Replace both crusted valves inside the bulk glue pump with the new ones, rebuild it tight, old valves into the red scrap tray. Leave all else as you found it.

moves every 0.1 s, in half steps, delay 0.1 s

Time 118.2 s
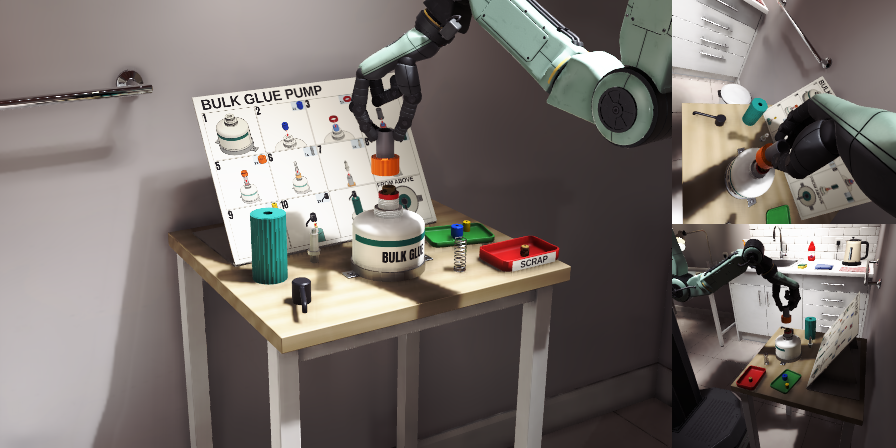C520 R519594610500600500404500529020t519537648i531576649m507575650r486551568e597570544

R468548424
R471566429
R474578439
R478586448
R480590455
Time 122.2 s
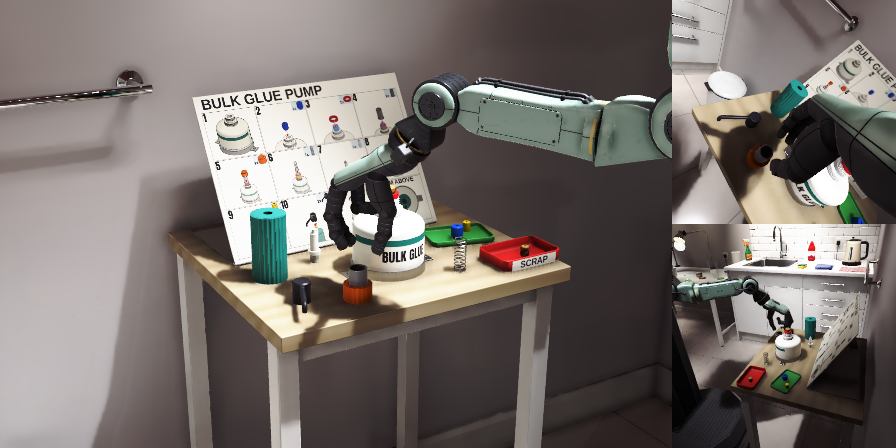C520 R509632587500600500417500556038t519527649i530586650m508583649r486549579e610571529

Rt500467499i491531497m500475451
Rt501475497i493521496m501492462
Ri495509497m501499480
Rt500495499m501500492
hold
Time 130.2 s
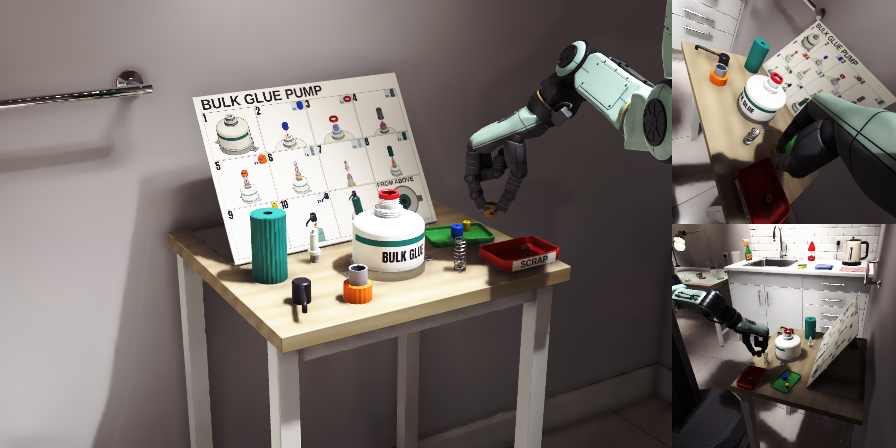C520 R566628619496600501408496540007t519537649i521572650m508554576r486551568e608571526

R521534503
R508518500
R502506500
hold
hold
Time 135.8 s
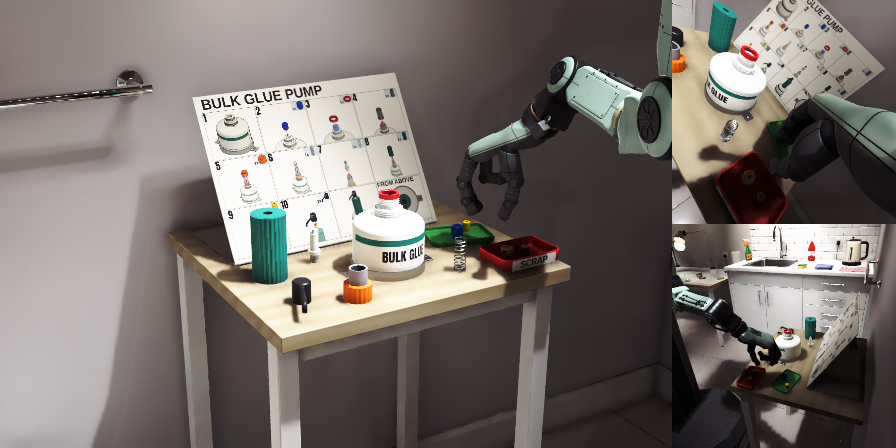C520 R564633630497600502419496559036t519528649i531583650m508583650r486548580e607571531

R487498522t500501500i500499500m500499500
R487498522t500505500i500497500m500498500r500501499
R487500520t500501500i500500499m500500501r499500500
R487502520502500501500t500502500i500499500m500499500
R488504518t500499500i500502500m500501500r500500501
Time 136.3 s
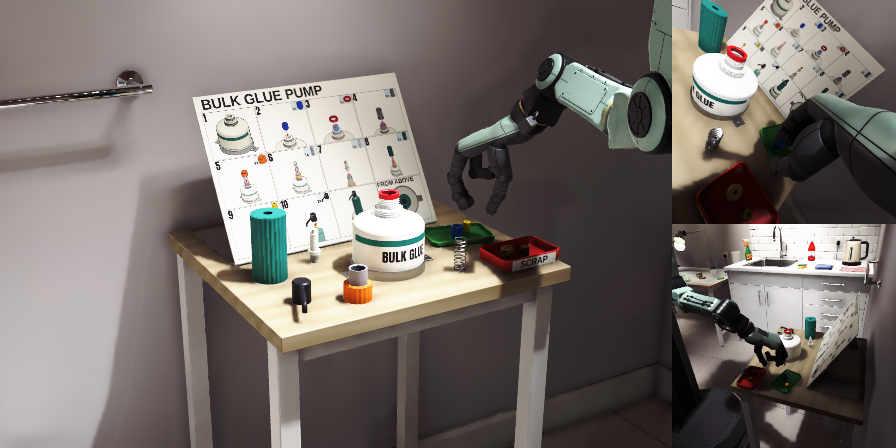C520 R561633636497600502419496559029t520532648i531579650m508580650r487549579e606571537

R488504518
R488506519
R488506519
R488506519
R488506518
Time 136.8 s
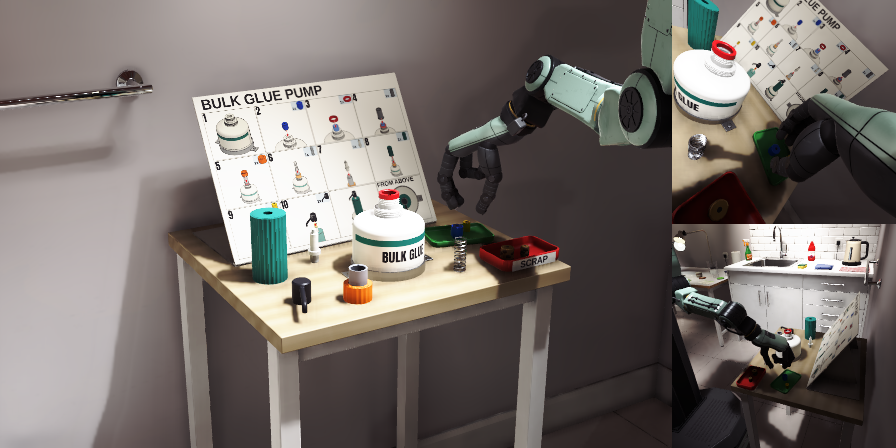C520 R557635641496600503419495559031t519531648i531581650m508581650r487549580e605571542

R489506513
R492506510
R496508507
R499508504
R499508502
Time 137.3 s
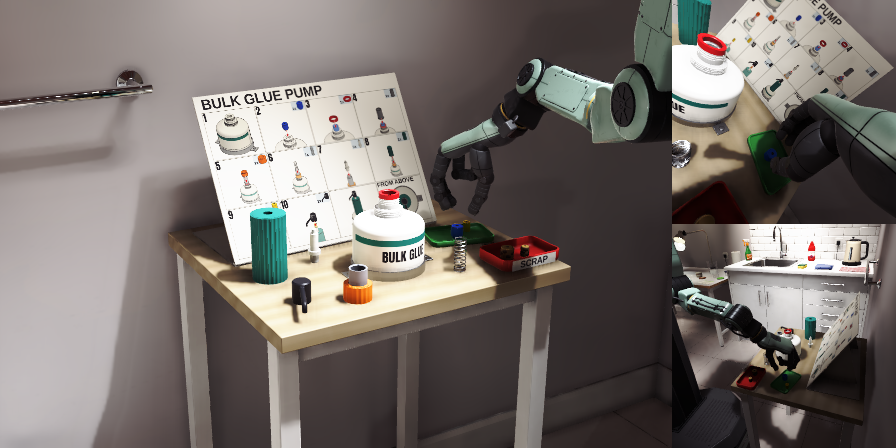C520 R555637645496600503419495559031t519531648i531581650m508581650r487549580e603570547

R499508502
R497508505
R497508505
R497508505
hold
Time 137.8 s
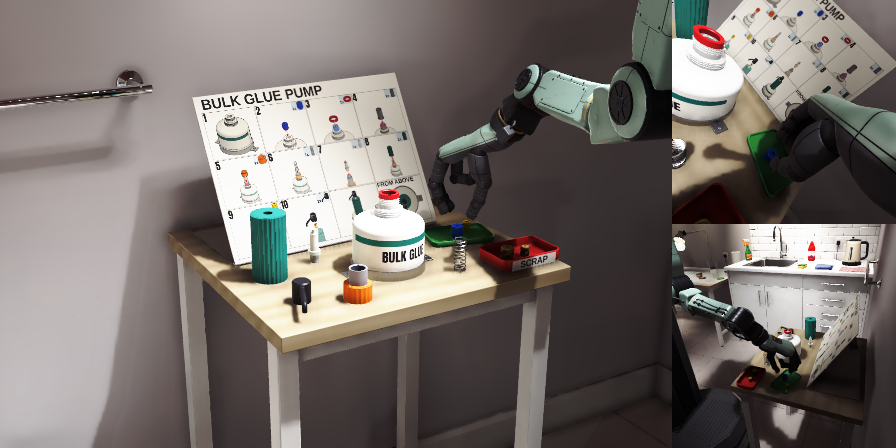C520 R554639646496600503419495559031t519531648i531581650m508581650r487549580e603570548

hold
hold
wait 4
R502514500500502502500
R501528498t500501500i500499500m500498500
R500532498t500504500i500496500m500495500
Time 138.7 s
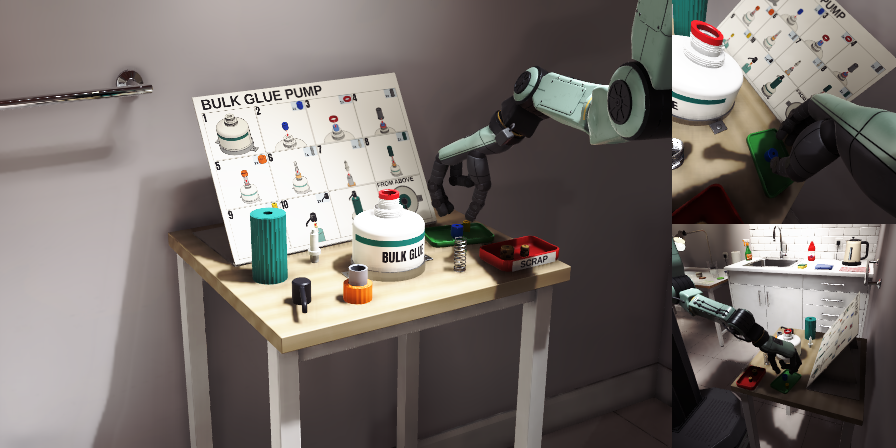C520 R554641647495600503420495559031t519531648i531581650m508581650r487549580e603570549

R500526500m500495500
R500514500t500504500i500496500m500495500
Rt500503500i500496500m500495500
Rt500503500i500496500m500495500
Rt500503500i500496500m500495500
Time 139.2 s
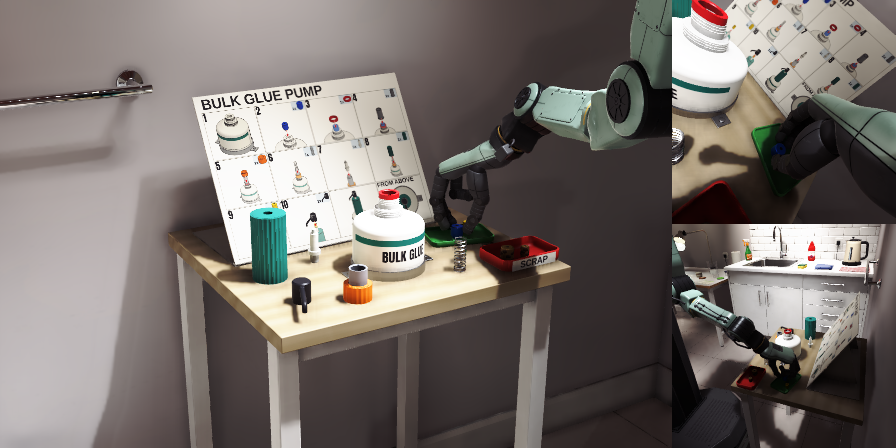C520 R554646646495600503420494560020t520536648i531576650m508574650r487549580e603570549

Rt500503500i500496500m500495500
Rt500499500i500496500m500499500
Rt500503499i500499500m500499499
Rt500508498i499499499m500497498r500500497
Rt501511498i499498499m500496498r500500496
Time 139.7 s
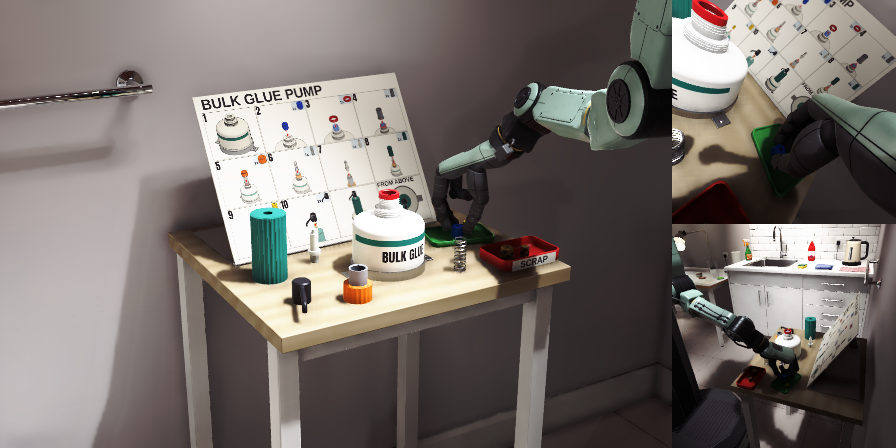C520 R554646646495600503420494560016t520536649i531571650m508570650r487549580e603570549

Rt501508498
Ri500496499r500500497
Rm500495498r500500497
Rr500500497
Rt500508498i499496499r500501497
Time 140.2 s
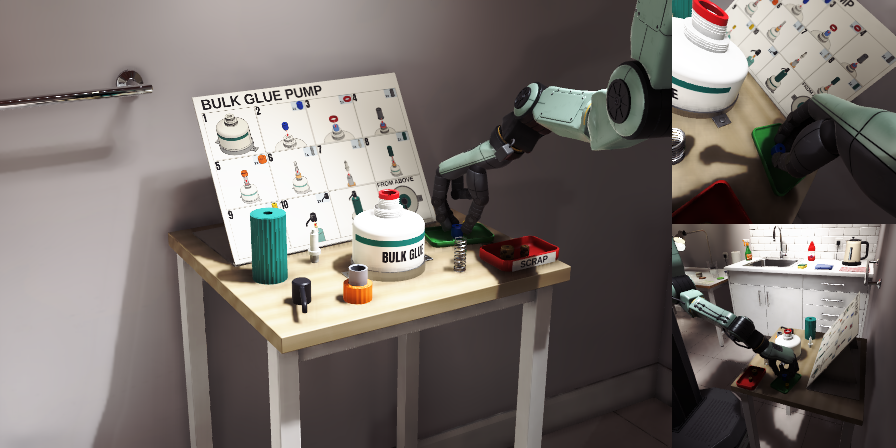C520 R554646646495600503420494560014t520538648i531572650m508570650r487549574e603570549

R500498500r500501497
R500482500r500501497
R497462497r500501497
R481440484500498500500t501509498m499495498
R465428470r500501498
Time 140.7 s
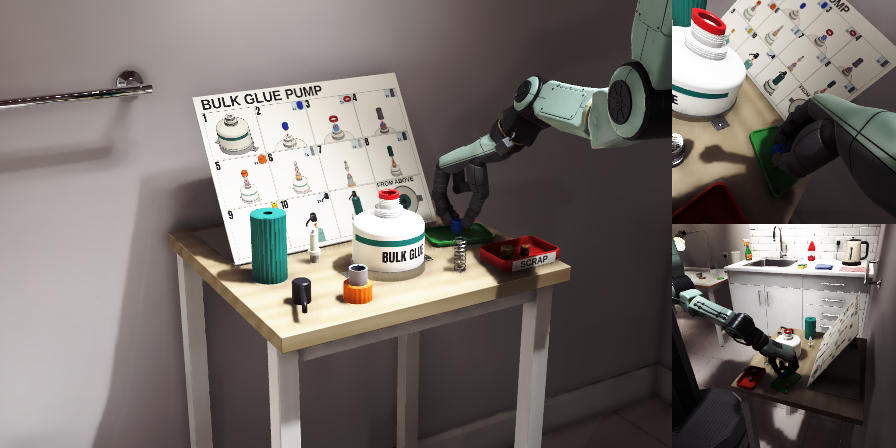C520 R554642646495600503420494560014t520538648i531572650m509570650r486550569e603570548

R454426458500496500500t501511497i499495498r500501499
R446426450
R440430445500496500500
R438434444
R435440440498496500500
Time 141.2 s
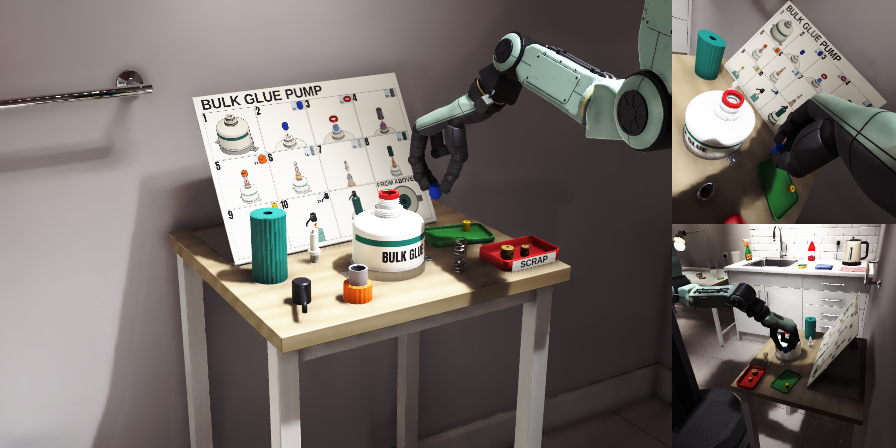C520 R541622634496600504418494557013t520539648i531572650m508570650r486551568e604571539

R433446439
R437462440498496500500
R443480446
R462504466
R481520484
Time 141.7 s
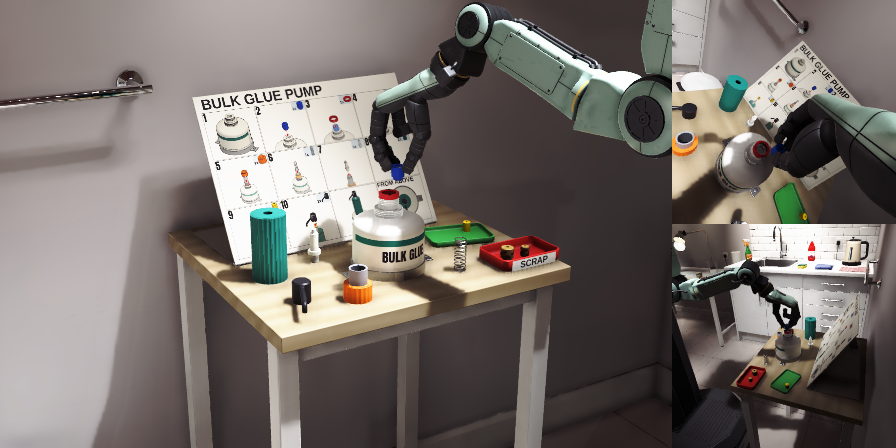C520 R524609618496600503417495555013t520539648i531572650m508570650r486551568e604571535

R494518493t500508498i499496499
Rt500507499m500496499
R500500500
Rt500507498
hold
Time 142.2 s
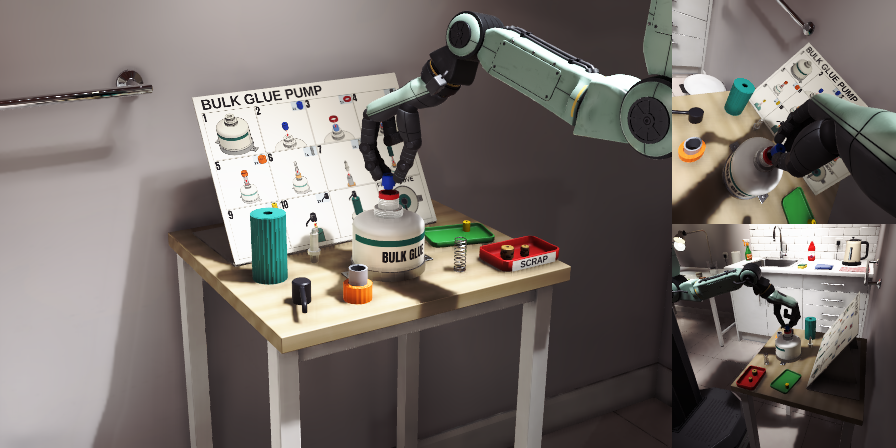C520 R521612615495600503417495555014t520538649i530572650m508570650r486551568e604571535

hold
hold
R500508502
R500518502
R500522500
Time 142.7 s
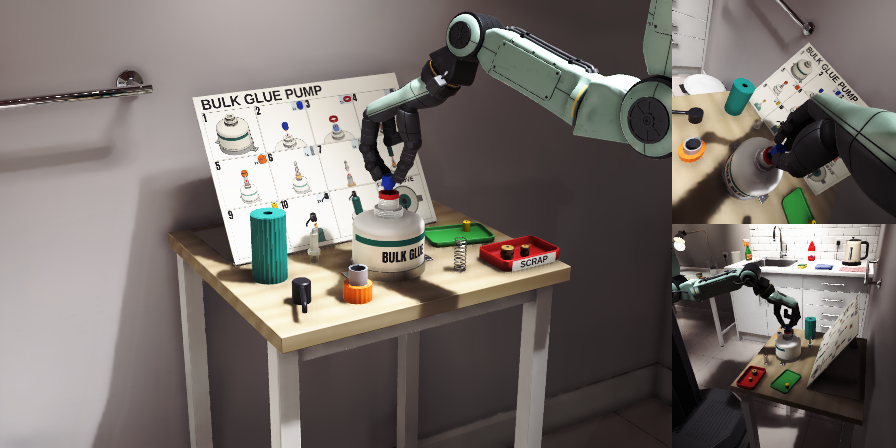C520 R521613615495600503417494555014t520538649i530572650m508570650r486551568e604571535

R500518500
R500510500
hold
hold
Rt500506499i500498500m500497499
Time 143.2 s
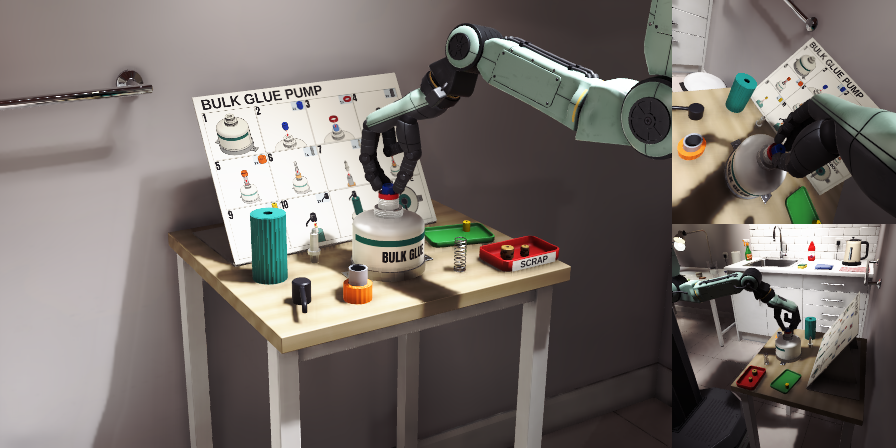C520 R521617616495600503417495555014t520538648i530572650m508570650r486551568e604571534

R500500500500502500500t500502500i500499500m500499500
Rt500499500i500500499m500501500
Ri500501500
Rt500499500m500501500
Ri500502500m500501500
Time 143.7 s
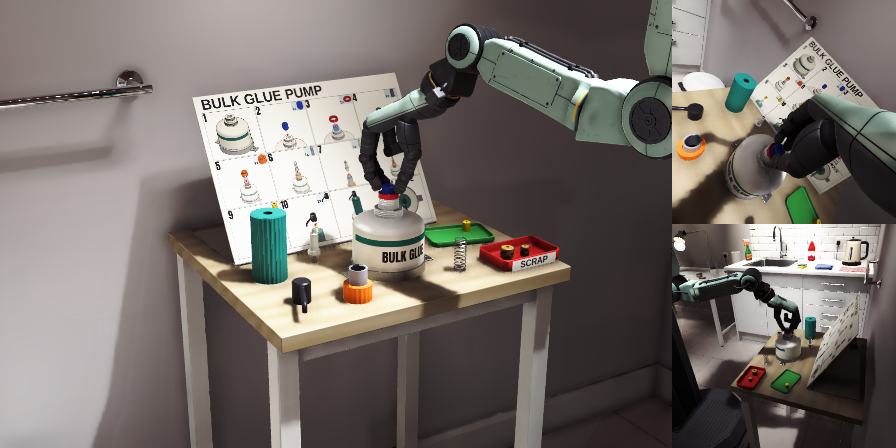C520 R521617616495600503417495556016t520536649i531573650m508571650r486551568e604571534

Rt500497500i500503500m500503500
R500494500500498500500t500494500i500507500m500508500r500499503
R500486498500494500500t500501500i500501500m500503500r500498507
R495478487500488500500t500499500i500502500m500504500r500497508
R489478474500484498500t500496500i500504500m500505499r500499507
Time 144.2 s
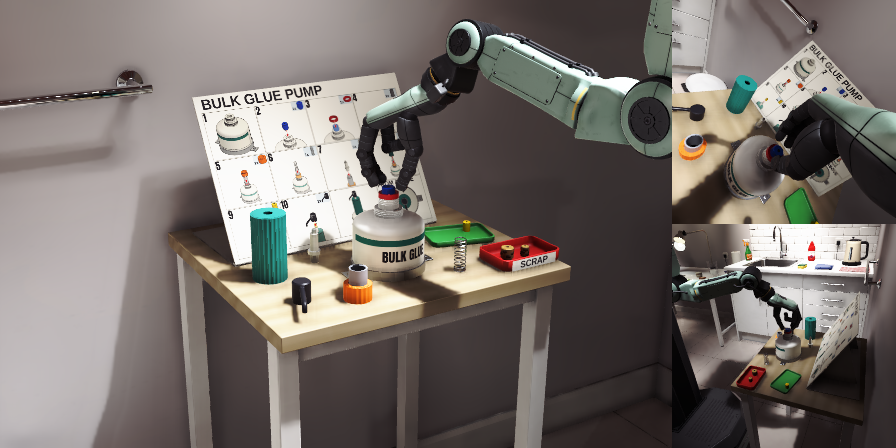C520 R521615615495600503415494553024t519534649i531577650m508576651r487549573e604571534

R479490452500478498500t500493500i500507500m500508499r500500505
R471506435500472498500t500496500r500500503
R469522425497470497500
R469534425497468497500
R470546431498468499500
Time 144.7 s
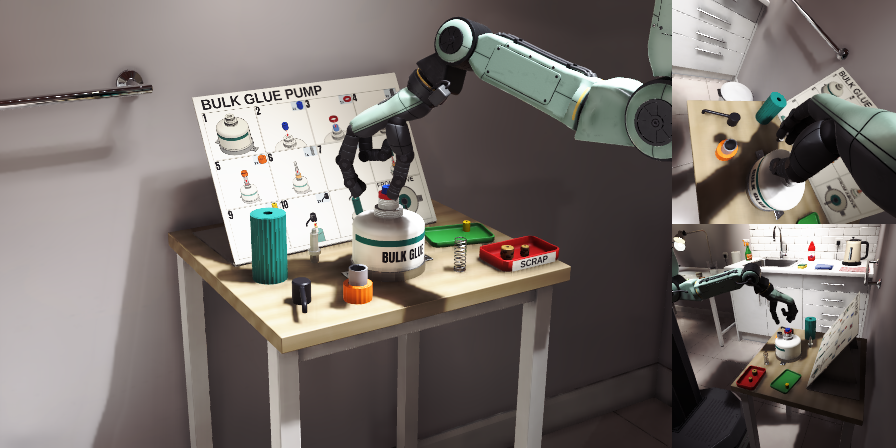C520 R514616599498600501405497530037t519528649i531584650m508584650r487548579e605571533

R471552437498468499500
R479556450500470498500
R484556463500474498500r500500501
R490546478498480499500
R496532491498488500500
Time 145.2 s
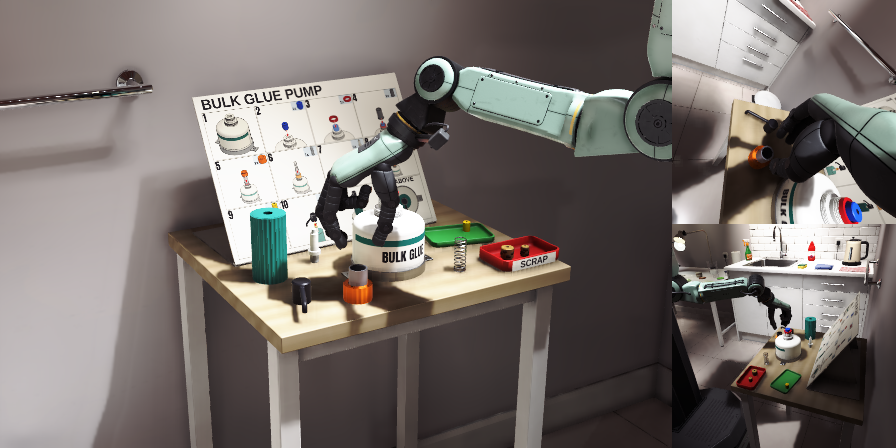C520 R508631585500600500400500503037t519528649i531584650m508585650r487548580e604571533

R500518498500494500500
hold
hold
hold
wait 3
R500518500
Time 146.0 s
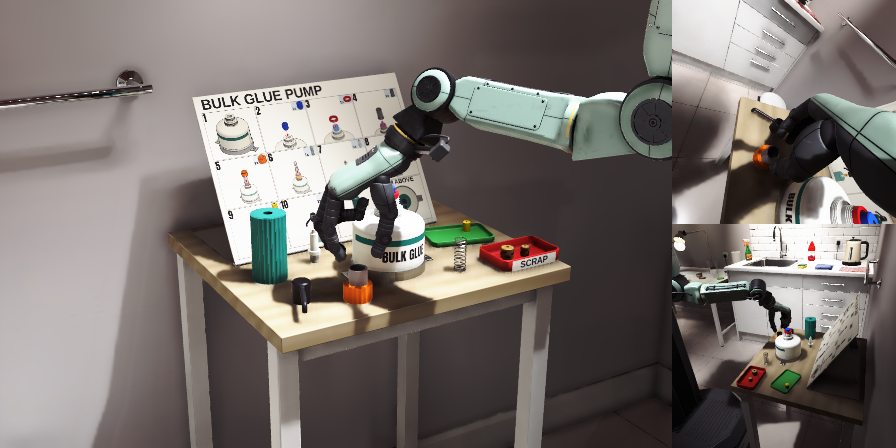C520 R508634584500600500400500499037t519528649i531584650m508585650r487548580e603571534

R500536498t500503500i500498500m500499500
R500538498t500506500i500495500m500496500
R500530500i500495500m500496500
R500516500t500505500i500495500m500496500
R500506500t500505500i500495500m500496500
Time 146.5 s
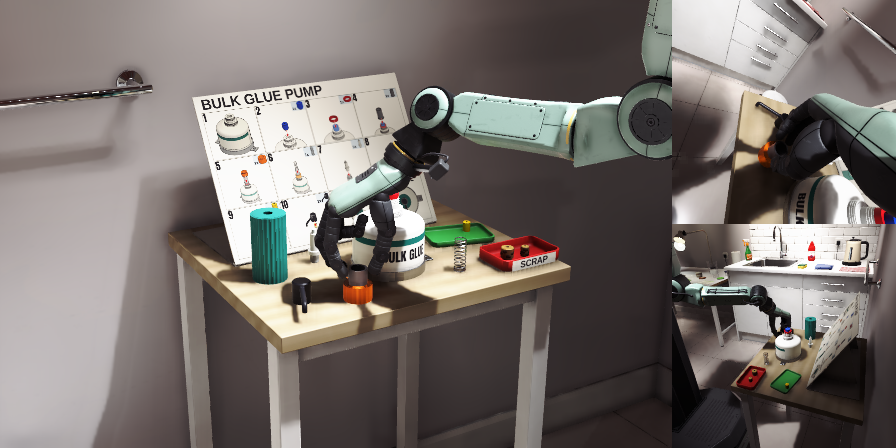C520 R508641584500600500400500499029t519533649i531580650m508581650r487548580e603571535

Ri500495500m500496500
Rt500499500i500500499m500495501
Ri500500499m500495500
Rt501506498i499497499m500500499
Rt501513497i499494499m500499498r500500497
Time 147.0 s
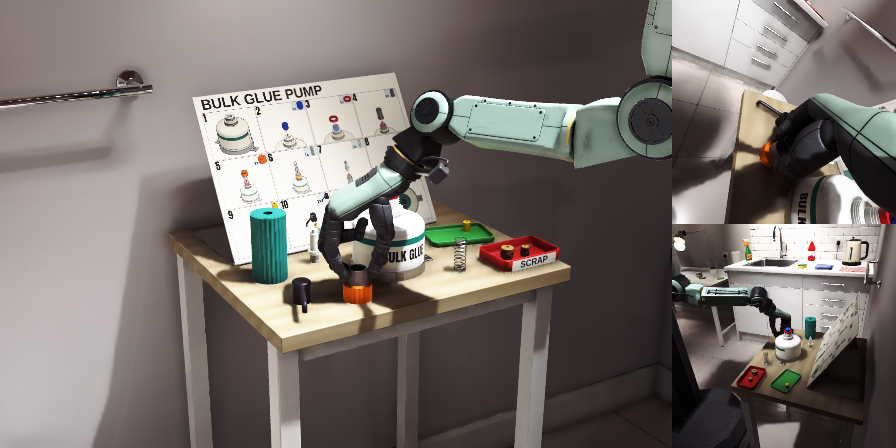C520 R507642584500600500400500499024t519533649i531578650m508575650r487548580e603571535

Ri499494499r500500496
Rt501512498i499493499m500496499
Rt501511497i499492498r500500496
hold
R500500500t501512497i499492498r500500497
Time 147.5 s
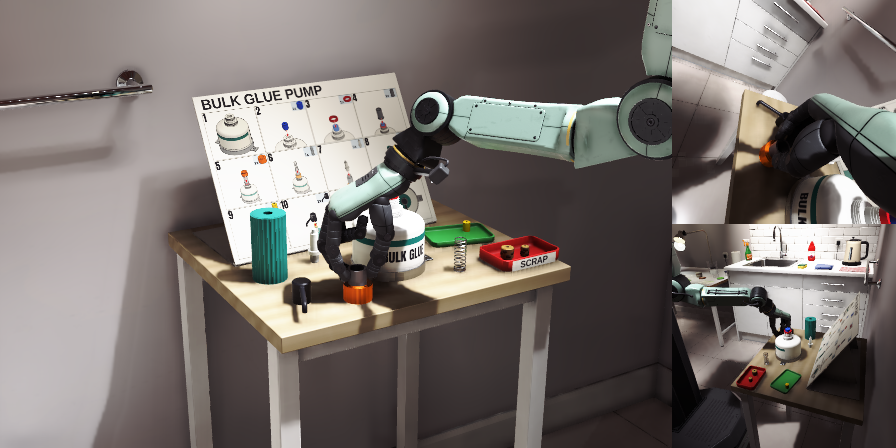C520 R508642584500600500400500499021t519537649i531577650m508576650r487548575e603571535

Rt502512497r500501497
hold
R500498500m500496498r500501497
R500484500
R500466500i498492498r500501497
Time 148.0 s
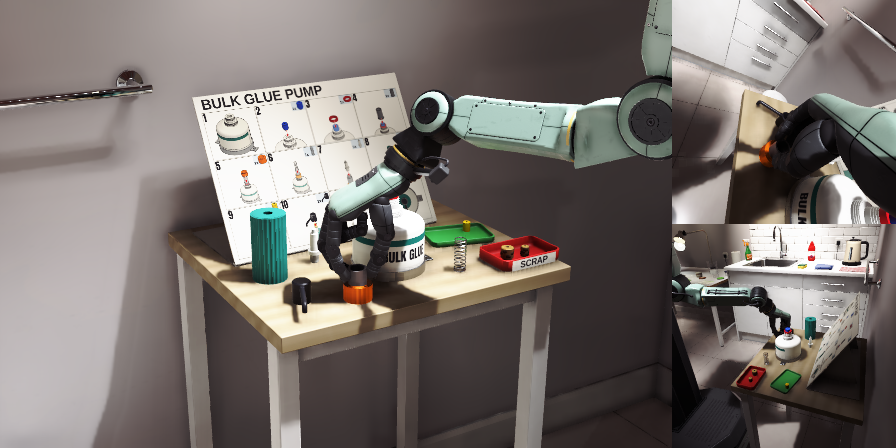C520 R508642584500600500400500499021t519537649i531577650m508576650r487550571e603571535

R500446502500492500500
R500432502500484500500
R502416508498478500500t502513497i499491498r500501499
R506408515498474500500t502514496i499490497m499495498
R509406527500472500500t502516496m499494498
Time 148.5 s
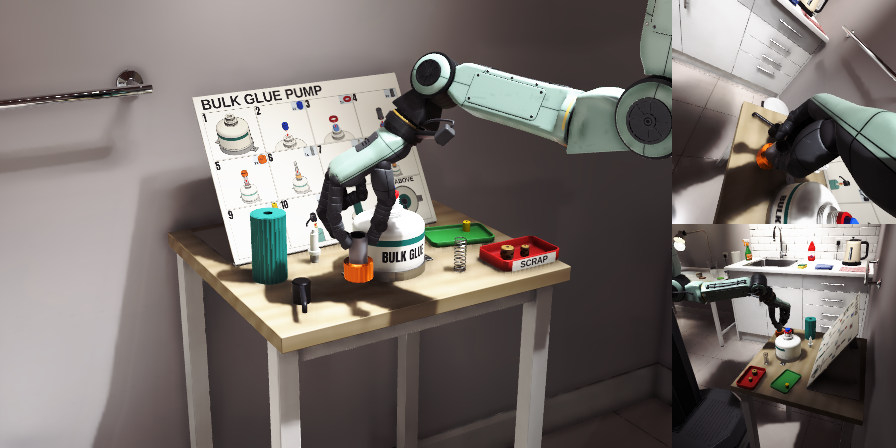C520 R508628584500600500400500490021t519537649i531577650m508576649r487551568e602571536

R514408538500472498500i498490497
R521414548498472499500m500495498
R524424562498474499500i498490497
R530440575500474498500
R533456582500472498500
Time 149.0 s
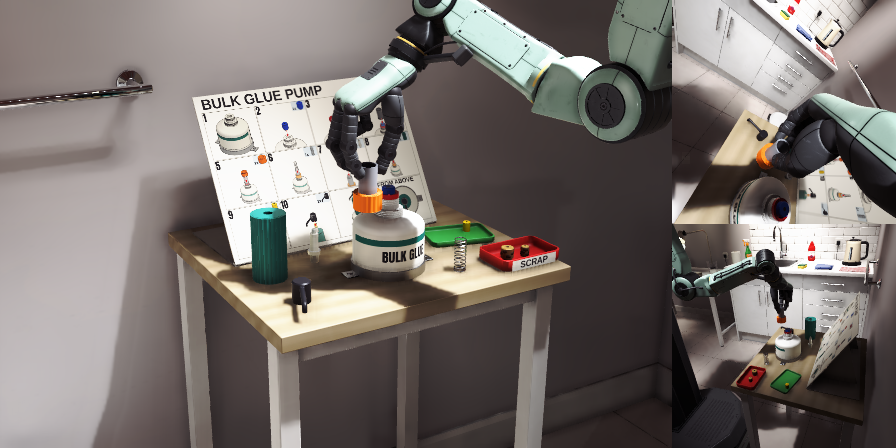C520 R513602596499600500407499463020t519537649i531577650m508575649r487551567e592569548

R533478580500474498500
R531500573500478498500
R521516548500484498500
R510522524500490500500
R504514507
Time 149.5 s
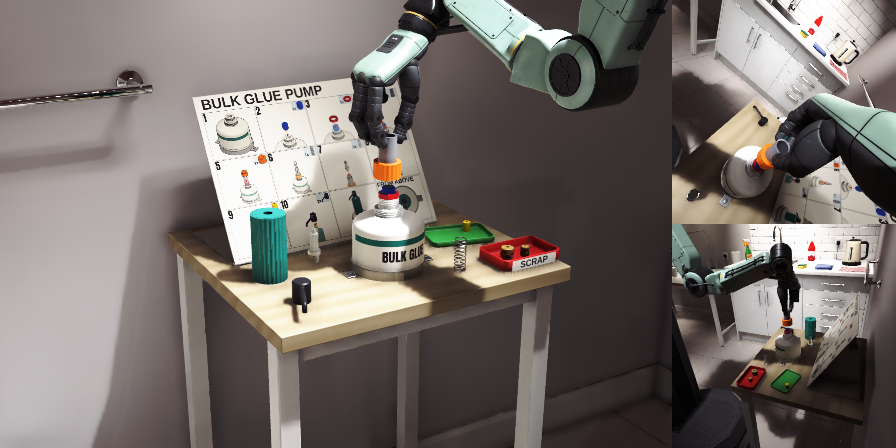C520 R521598615500600499418499443020t519537649i531577650m508575649r487551567e586563566

R500504500
R500500498502500500500
R500500500
hold
hold
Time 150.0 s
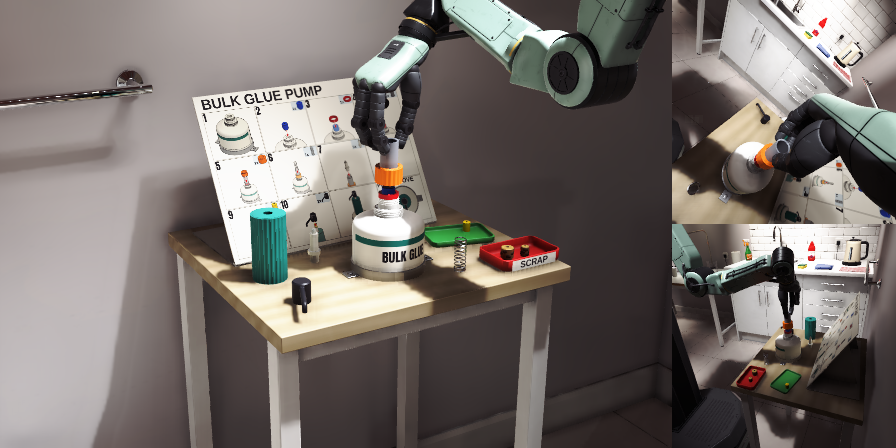C520 R521600616500600500419500442020t519537649i531577650m508575649r487551567e586563566

Ri498489497m500496499
hold
hold
R500510500500492500500
R500522498500482498500
R500524498500482498500
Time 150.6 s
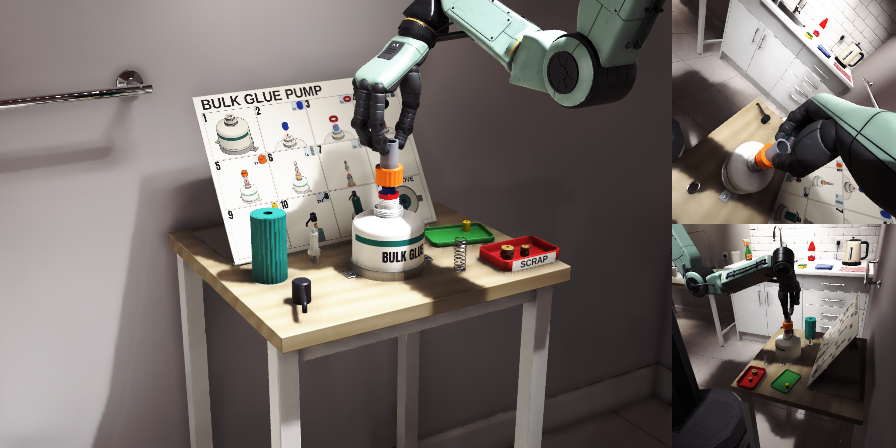C520 R521601616500600500420500440020t519537649i531577650m508576649r487551567e586562567

R498520500500484500500
R500518500500484500500
R500518500500484500500
R500516500500486500500
R500514500500490500500
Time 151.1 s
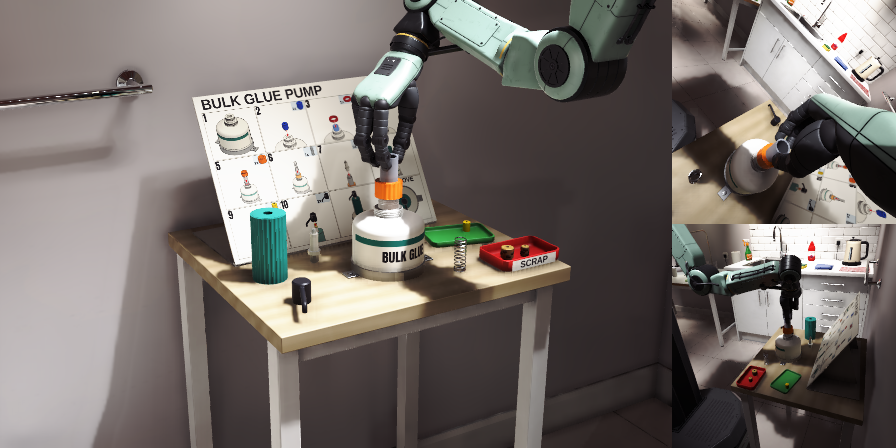C520 R521607616500600500431500427020t519537649i531577650m508576649r487551567e583561569

R500508500500494500500
R500502500
hold
hold
R500500500500498500500t501508498i499494498m500498499
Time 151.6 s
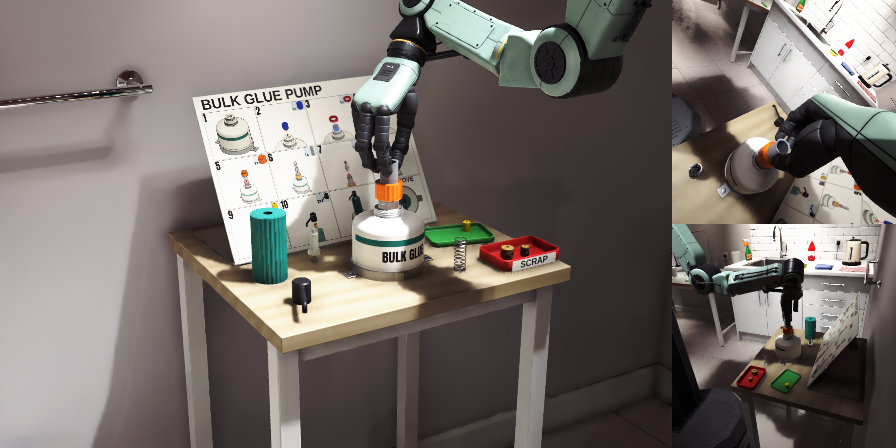C520 R521609616500600500435500424020t519537649i531577650m508576649r487551567e582560570

Rt500499500i500499500m500499500
R500502500500498500500i500501500m500501500
hold
Rt501500500i500501500m500502500
Rt500499500i500501500m500502500
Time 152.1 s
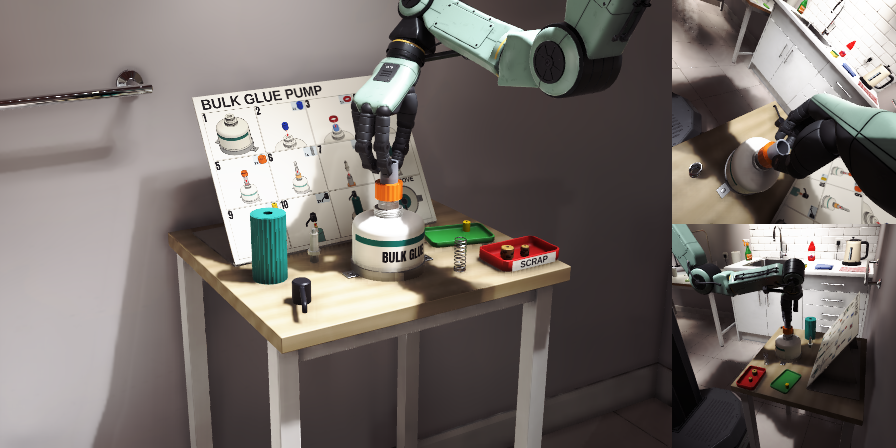C520 R521609616500600500437500423023t518535649i531578651m508576650r487551567e582560571

Rt500495500i500505500m500506500r500500501
R500500498t501491499i500508499m500508500r500498506
R500498498500498500500t501490499i500509499m500510500r500497508
R500498498500496500500t501490500i500509500m500510500r500497508
R500502500500496500500t500493500i500507500m500507500r500499506
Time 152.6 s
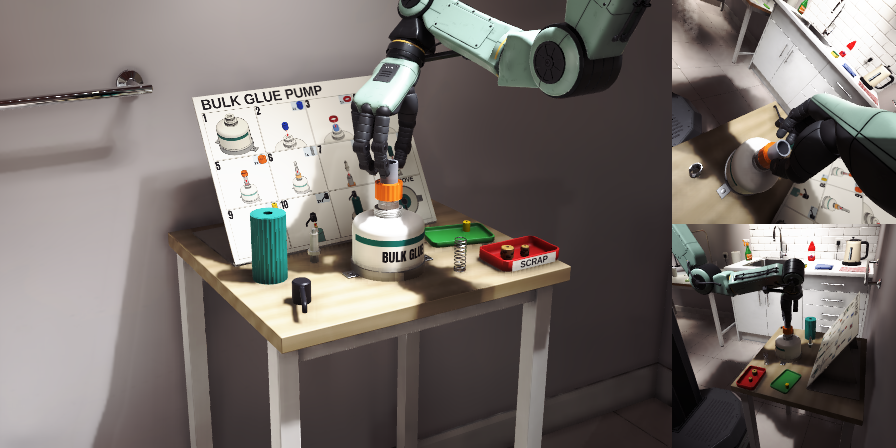C520 R521609615500600500437500422040t519526648i531586650m508586650r487549573e582560571

R500520500500500500500r500500504
R500536500500504500500t500504500i500498500m500499500
R500542500500506500500t500507500i500495500m500495500
R500536500t500505500r500500501
R500522500t500504500i500495500m500495500
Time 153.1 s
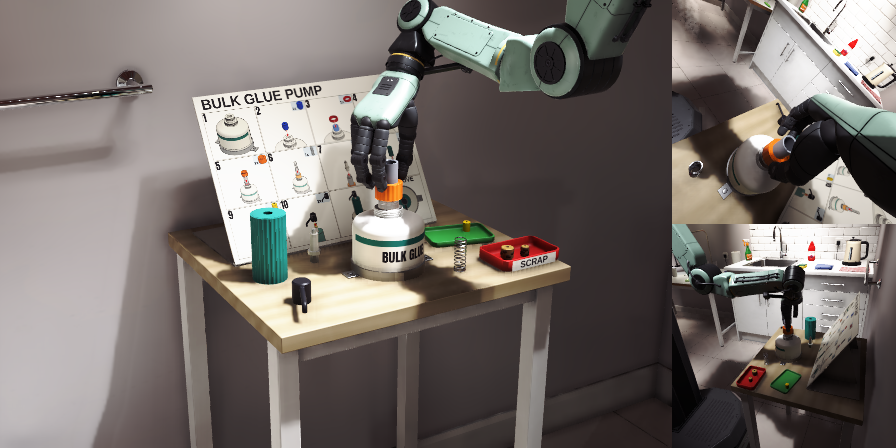C520 R521615615500600499436500423047t519524648i531590650m508590650r487548579e582560570

R500508500502502501500t500498500i500495500m500495500
Rt500498500i500495500m500496500
R500500500500500500500i500495500m501495500
Ri499500500m501495500
Rt501505499i499498499m500499499r500500499
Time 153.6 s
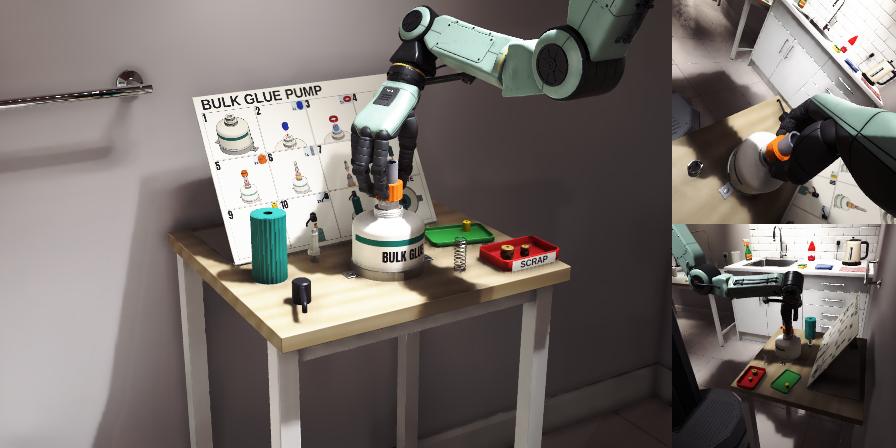C520 R521618615500600500435500424040t519524648i531584650m508584650r487548580e583560570

Rt501511498i499495498m499497498r500500497
Rt501515497i499492498m499494497r500500496
R502498500t501512498i499493499m500494498r500500496
Rt501509499i499494499m500495499r500500497
Rt501507499i499495499m500496499r500500497
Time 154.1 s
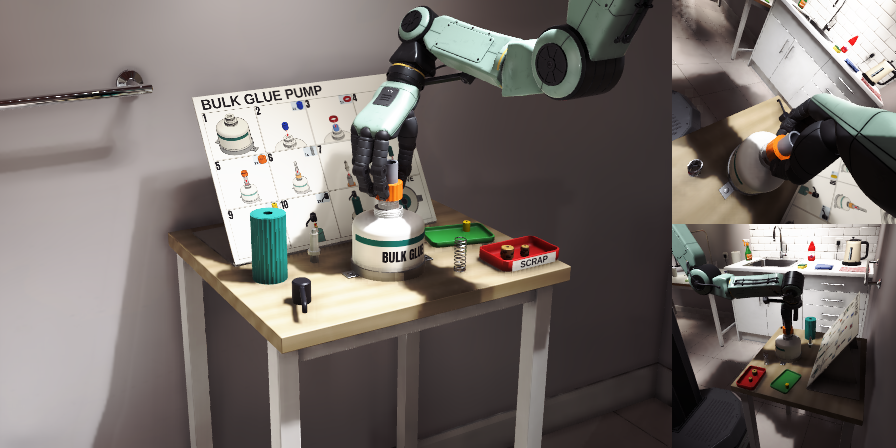C520 R521618615500600500435500424036t519527648i531583650m508583649r487548576e583560570

Rr500501497
Rr500501497
Rr500501497
hold
R500498500500506500500r500501497
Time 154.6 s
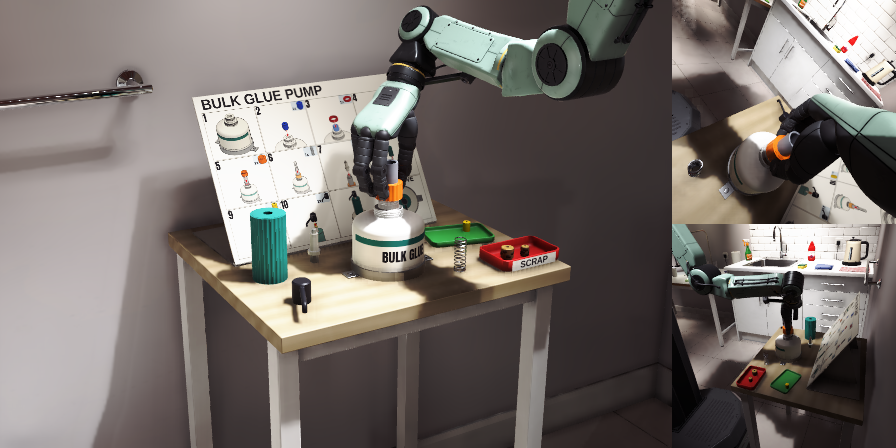C520 R521618615500600500435500424037t519527648i530583650m508583649r487549571e583560570

R500498500500516500500
R500500500500544500500
R500500500500574500500t501508499r500502499
R502498500500586500500t501509499
R502500500502584501500t501511498i500494499m500495499
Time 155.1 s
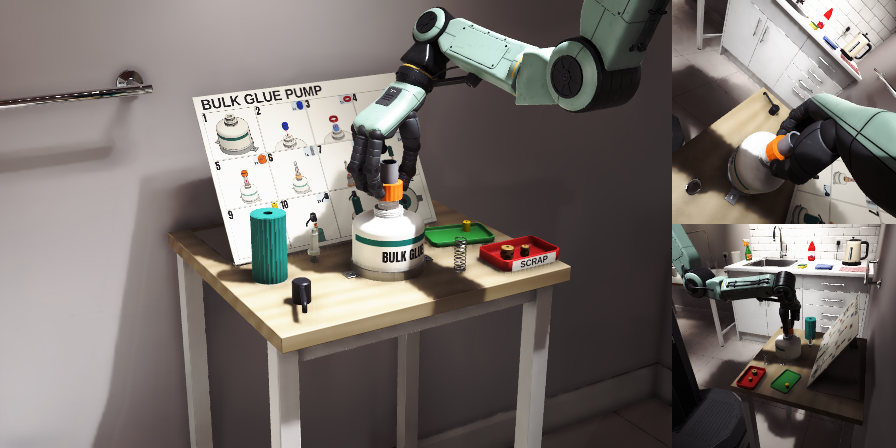C520 R521618615501600500419500442037t519527648i530583650m508582649r487550568e588565562

R500500500502580501500t502513497i499492498m500494498
R500500500500574502500
R500500500500568500500t502514497i499491498m500492498
R500500500502566500500
R500500498502562500500
